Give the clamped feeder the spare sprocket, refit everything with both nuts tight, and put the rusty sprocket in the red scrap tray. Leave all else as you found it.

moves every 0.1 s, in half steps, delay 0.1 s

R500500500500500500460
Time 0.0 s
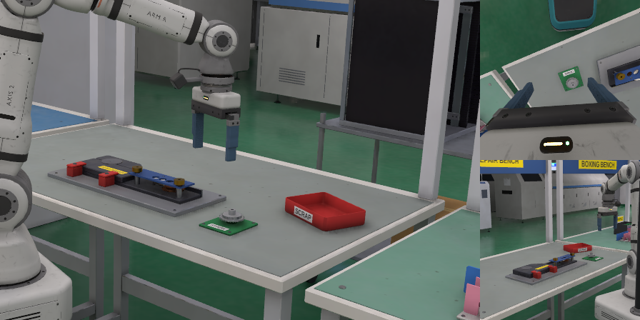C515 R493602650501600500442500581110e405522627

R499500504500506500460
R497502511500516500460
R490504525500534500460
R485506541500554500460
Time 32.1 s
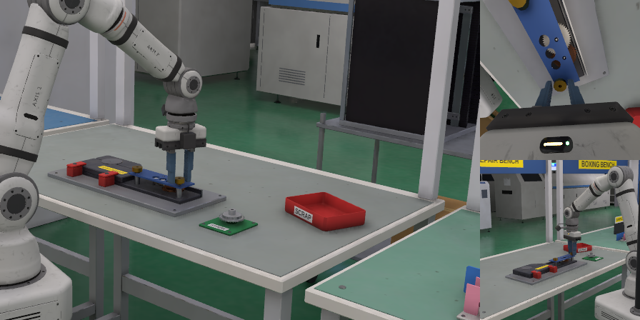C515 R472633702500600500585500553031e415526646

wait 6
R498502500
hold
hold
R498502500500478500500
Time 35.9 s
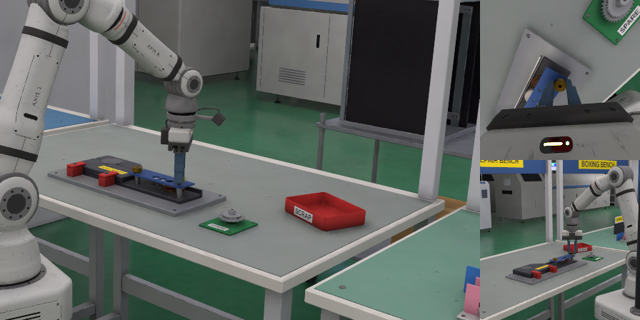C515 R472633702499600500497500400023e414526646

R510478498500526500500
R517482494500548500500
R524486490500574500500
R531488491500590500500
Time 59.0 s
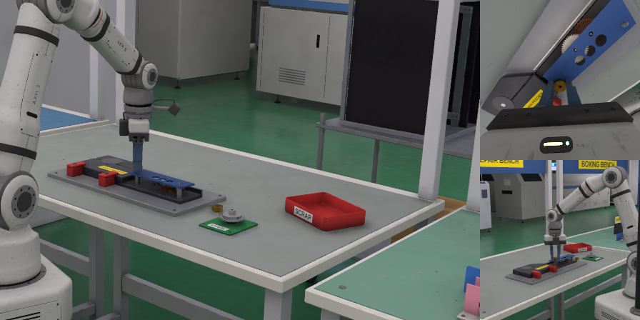C515 R444634725500600500527500404023e407527654

R498500500500414502510
R498500500499448502508
hold
hold
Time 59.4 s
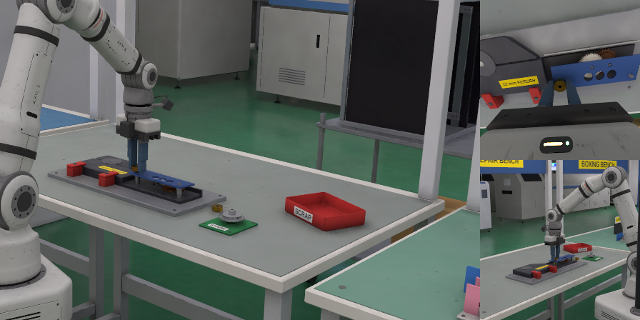C515 R444634725500600499577500436030e407527655

R502500500500506500500
R502500500500532500500
R500500500500562500500
R500500500500592500500
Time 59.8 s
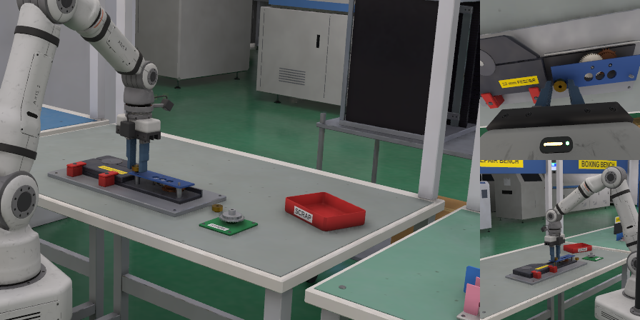C515 R444634725499600499572500431031e407527655

R500498500500608498500
R500498500500616498500
R500500500500618498500
R500500500500620500500
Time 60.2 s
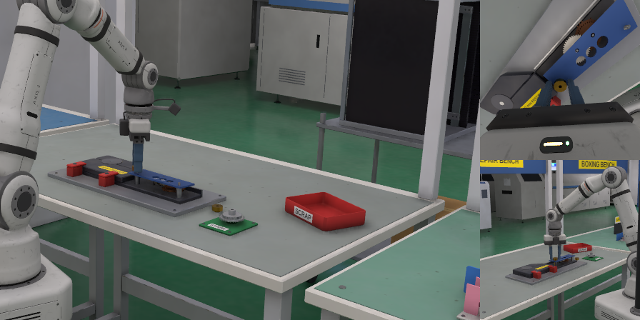C515 R444633725499600500510500401031e407527654

R500500500500620500500
R500500500500620500500
R500500500500620498500
R500500500498620499500
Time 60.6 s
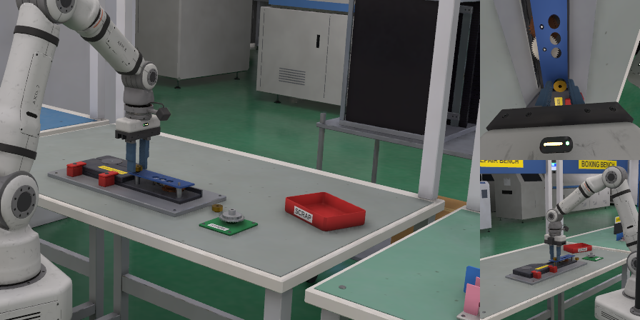C515 R444634725500600501426500433031e407527654

R500498500498618500500
R500498500500618500500
R500500500500620500500
R500500498500620498500
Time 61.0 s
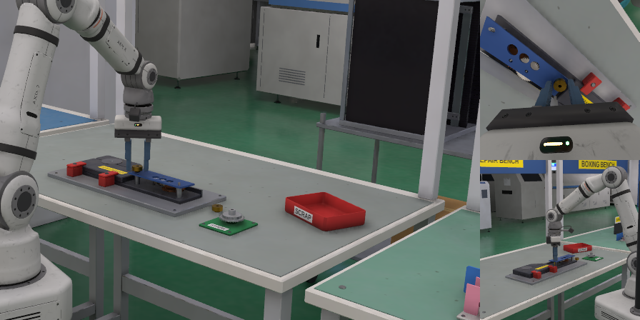C515 R444633725500600501400500510031e407527654

R500500500500618498500
R500500500500618500500
R500500500500620500500
R500500500500620500500
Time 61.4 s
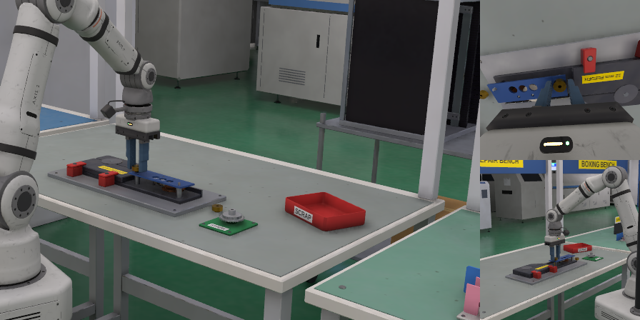C515 R444634725501600500432500573031e407527654

R500498500500620498500
R500498498500618500500
R500500498500616500500
R500500500500604500500
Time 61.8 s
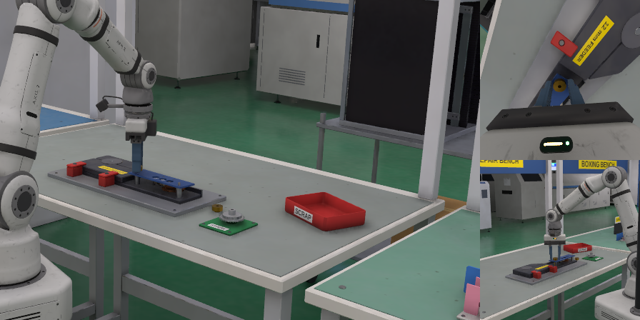C515 R444633725501600500508500600031e407527654

R498500500500586500500
R500500500500552500500
hold
hold
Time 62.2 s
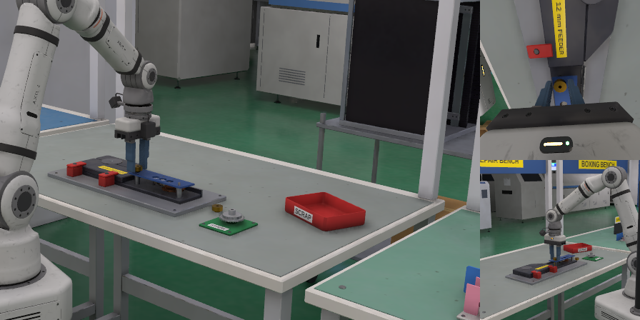C515 R444634725500600500563500578031e407527654

R500500500500500500481
hold
hold
hold
hold
